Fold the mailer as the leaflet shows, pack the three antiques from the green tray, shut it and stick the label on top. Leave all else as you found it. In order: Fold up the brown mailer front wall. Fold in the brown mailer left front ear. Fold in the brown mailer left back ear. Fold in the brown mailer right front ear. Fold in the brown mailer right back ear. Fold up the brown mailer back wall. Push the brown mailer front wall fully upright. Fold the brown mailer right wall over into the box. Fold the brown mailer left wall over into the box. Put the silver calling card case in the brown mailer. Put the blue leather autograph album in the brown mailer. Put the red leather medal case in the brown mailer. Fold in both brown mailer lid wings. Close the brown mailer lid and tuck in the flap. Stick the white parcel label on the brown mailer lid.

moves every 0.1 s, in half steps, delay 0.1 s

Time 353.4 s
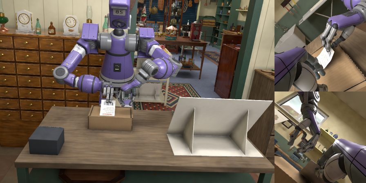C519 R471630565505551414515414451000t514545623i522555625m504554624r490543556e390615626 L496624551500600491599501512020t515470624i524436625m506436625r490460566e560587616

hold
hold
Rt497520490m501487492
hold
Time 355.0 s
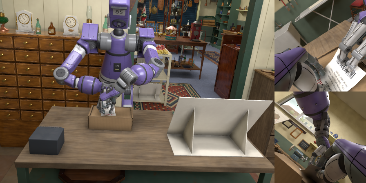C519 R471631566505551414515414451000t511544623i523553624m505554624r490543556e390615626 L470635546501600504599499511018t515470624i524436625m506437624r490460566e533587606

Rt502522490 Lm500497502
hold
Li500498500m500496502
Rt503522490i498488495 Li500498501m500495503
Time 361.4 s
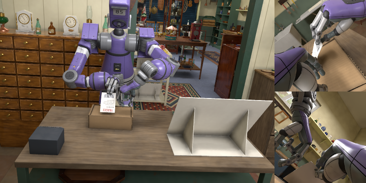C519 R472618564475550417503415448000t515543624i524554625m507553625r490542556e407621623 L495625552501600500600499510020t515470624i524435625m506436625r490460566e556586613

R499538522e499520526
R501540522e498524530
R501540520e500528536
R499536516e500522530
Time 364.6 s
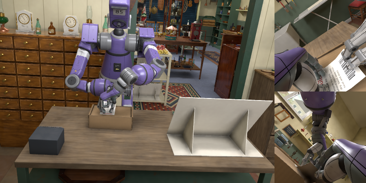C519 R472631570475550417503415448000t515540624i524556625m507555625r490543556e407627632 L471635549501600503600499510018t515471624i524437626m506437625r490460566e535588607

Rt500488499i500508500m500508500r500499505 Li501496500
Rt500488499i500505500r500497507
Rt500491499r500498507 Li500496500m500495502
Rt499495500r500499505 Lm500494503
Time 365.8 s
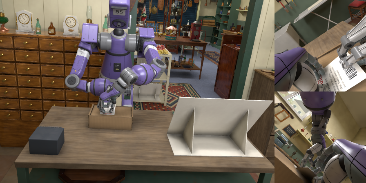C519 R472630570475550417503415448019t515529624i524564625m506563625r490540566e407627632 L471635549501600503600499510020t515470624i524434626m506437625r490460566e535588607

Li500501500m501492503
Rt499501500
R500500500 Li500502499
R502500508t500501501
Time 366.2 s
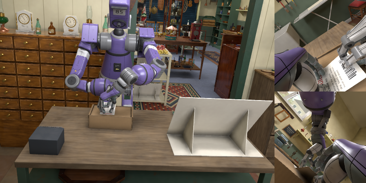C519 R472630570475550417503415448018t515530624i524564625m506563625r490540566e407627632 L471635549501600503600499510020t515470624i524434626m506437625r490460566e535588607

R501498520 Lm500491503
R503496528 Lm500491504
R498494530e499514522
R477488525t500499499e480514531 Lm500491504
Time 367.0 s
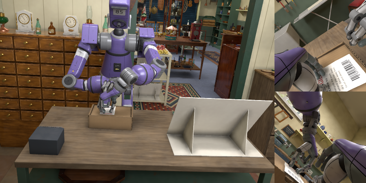C519 R461625580477550417503415448018t515530624i524564625m506563625r490540566e394627640 L471635549501600503600499510019t515470624i524436625m506436625r490460566e536588607

R398486491502490492500e382438528
R394490489505488490500e378422534
R396488489505488490500e386408538
R395488487505488490500e395394547 Lm500490504
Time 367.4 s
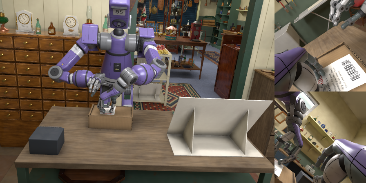C519 R440622578487554417502416445018t515530624i524564625m506563625r490540566e368611647 L471635549501600503600499510019t515470624i524436625m506436625r490460566e536588607

R397488487505488490500e409386551
R397490487505488490500e425380556
R403490487503490490500e443386553
R438494493502494494500 Lm501490504
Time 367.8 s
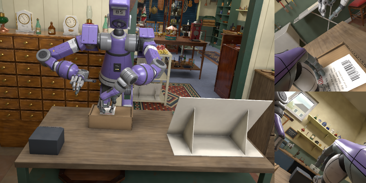C519 R418619576498557418501418443018t515530624i524564625m506563625r490540566e351586658 L471635549501600503600498510019t515470624i524436625m506436625r490460566e536588607

R478498497
hold
hold
hold
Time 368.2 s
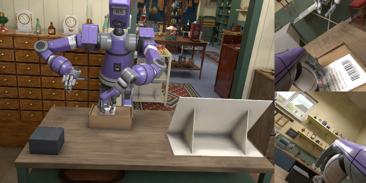C519 R413619576501558418501418442018t515530624i524564625m506563625r490540566e350582660 L471635549501600503600499510019t515470624i524436625m507436625r490460566e535588607

hold
R500502496
hold
Lm500490505
hold
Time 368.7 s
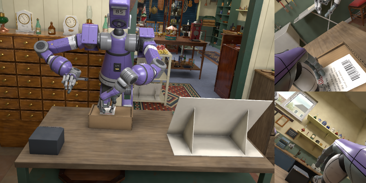C519 R413619575501557418501418443018t515530624i524564625m506563625r490540566e350582660 L471634549501600503600499510019t515470624i524436625m506436626r490460566e535588607

hold
L499502512504500498500
L499492526
L498496542504500500500m500491502
L501504550m500497500
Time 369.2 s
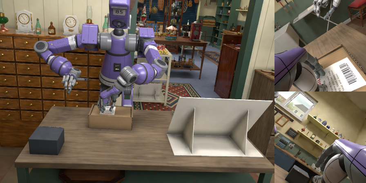C519 R413619575501558418501418442018t515530624i524564625m506563625r490540566e350583660 L470633554501600505600498510024t515470624i524436625m506427630r490460566e540589608

L502514536i500499500m500505497
L501522516m500507497
L500522504m500508497
Lm500506499
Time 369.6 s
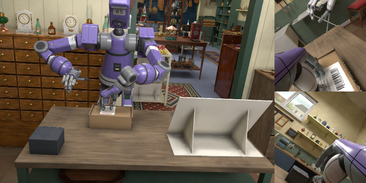C519 R413619575501557418501418443018t515530624i524564625m506563625r490540566e350582660 L470635558500600504600499510022t515470624i524435625m506432625r490460566e543591610

Lm500506500
L508510502
L507500512m500500501
L505488524t500495499i500503499m500499500r500500499
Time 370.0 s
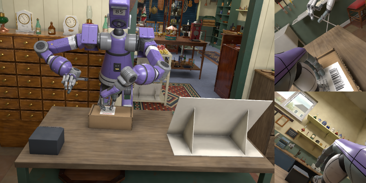C519 R413619575501558418501418442018t515530624i524564625m506563625r490540566e350583660 L470635559501600505600499510019t515470624i524435625m506437624r490460566e544592610

L502490538t500501500i500501500m500498501r500500501
L500500546
L500516534i500499501r500500501
L499520514
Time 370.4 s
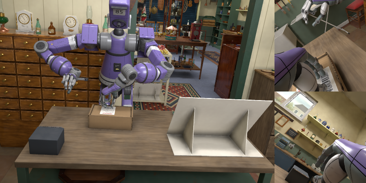C519 R413619575501557418501418443018t515530624i524564625m506563625r490540566e350582660 L471635567501600505599498510019t515470624i524436625m506435625r490460567e549593613

L500516502
hold
Li500499500m501498501
hold
Lm501497502
Li500498500
hold
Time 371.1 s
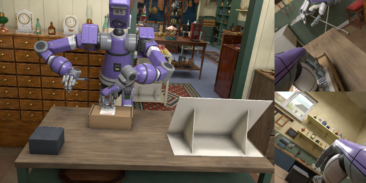C519 R413619575501558418501418442018t515530624i524564625m506563625r490540566e350583660 L470635568500600505600499510019t515470624i524436625m506437624r490460566e549594613

hold
L502496502m500496503
L504480502
L510464499
L520458497i500501500m500501499
L538462496
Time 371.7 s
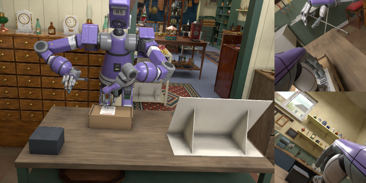C519 R413619575501558418501418442018t515530624i524564625m506563625r490540566e350582660 L472630568501600505600498510022t515471624i524435625m506433627r490460567e551591612

L558462493
L568464493m500501499
L568466495
L566466495
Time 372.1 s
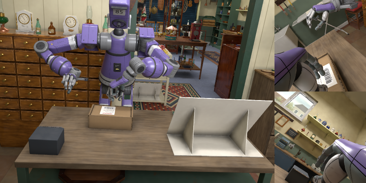C519 R413619575501558418501418442018t515530624i524564625m506563625r490540566e350582660 L484622567501600505599498510020t515471624i524436625m506435625r490460567e559587615

L562466493
L540478496
hold
hold
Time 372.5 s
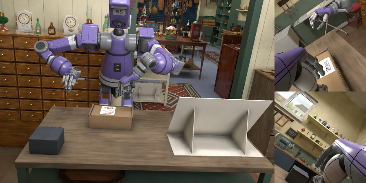C519 R413619575501558418501418442018t515530624i524564625m506563625r490540566e350582660 L495617566501600505600498510020t515471624i524436625m506436625r490460566e564584618

hold
hold
L475516487
L447532475
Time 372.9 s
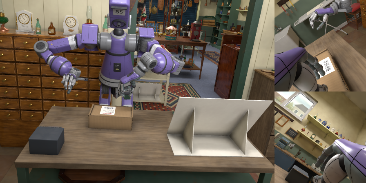C519 R413619575501558418501418442018t515530624i524564625m506563625r490540566e350582660 L494617565501600505599498510020t515471624i524436625m506436625r490460566e562585616

L435538473
L435538473
L439536471
L439538473
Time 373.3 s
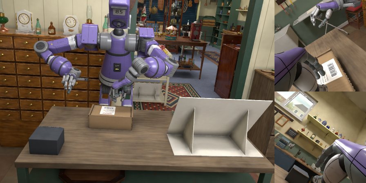C519 R413619575500558418501418442018t515530624i524564625m506563625r490540566e350583660 L481625559501600506600498510020t515471624i524436625m506436625r490460567e549587611

L447538477
L461538482
L480532491
L494524498
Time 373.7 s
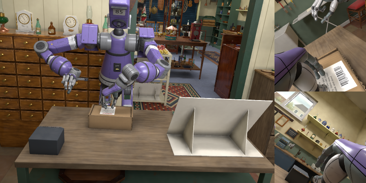C519 R413619575500558418501418442018t515530624i524564625m506563625r490540566e350583660 L471633555501600506600498510020t515471624i524436625m506436625r490460567e540590608

L504512500
L508504500
L510504501m500500501
L508504500
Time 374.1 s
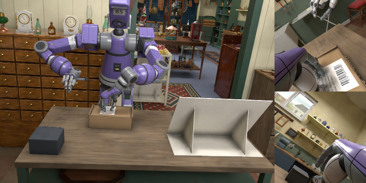C519 R413619575501558418501418442018t515530624i524564625m506563625r490540566e350583660 L472635555501600505600498510020t515471624i524436625m506436625r490460566e541590609

L508504498
hold
hold
hold
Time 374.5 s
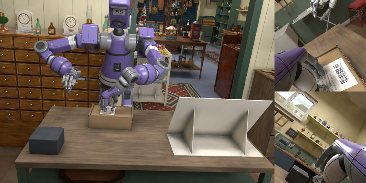C519 R413619575501558418501418442018t515530624i524564625m506563625r490540566e350583660 L472635555501600505600499510020t515471624i524436625m507435625r490460567e541590609

L502510500
L500514502502500498500
Lm499500501
hold
Lm500498502
hold
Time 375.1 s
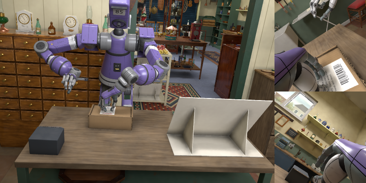C519 R413619575501558418501418442018t515530624i524564625m506563625r490540566e350583660 L472635555501600505600499509019t515471624i524436625m506437624r490460567e541590609

hold
Rt500494500i500506500m500507500 L506492500t500507500i500492500m500490503
Rt500488500i500512500m500513500 L508472502t500514500i500485500m500482503
Rt500483500i500517500m500517500 L520454505500496500500t500517500i500482500m500477501
Rt500484500i500515500m500515500 L540452510498490502500t500514500i500486500m500486499
L563458515498482504500i500493500m500494498
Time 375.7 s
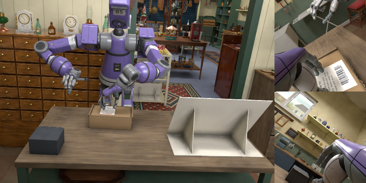C519 R413619575501558418501418442045t515517624i524577625m506577625r490540566e350582660 L475628556501600505599498512051t515485624i524420625m506417627r490460566e547588610

L583464520498476504500m500500499
L591468523496474504500
L593470525496474504500
L593468525498474504500
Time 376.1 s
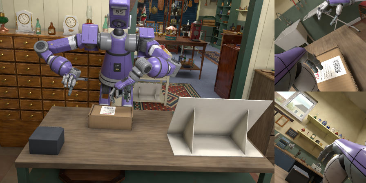C519 R413619575501558418501418442059t515509624i524584625m506584625r490540566e350582660 L492621560498600501596502529060t515491624i524416625m506415625r490460567e566586620

L589470523498476504500
L591468523496476504500
L591470523498476504500
L593468523498474504500
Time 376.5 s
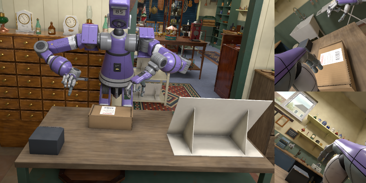C519 R413619575501558418501418442059t515509624i524584625m506584625r490540566e350582660 L512614565495600498589506546060t515491624i524416625m506415625r490460567e581583634

L585472522498476504500
L553482515498486502500
hold
hold
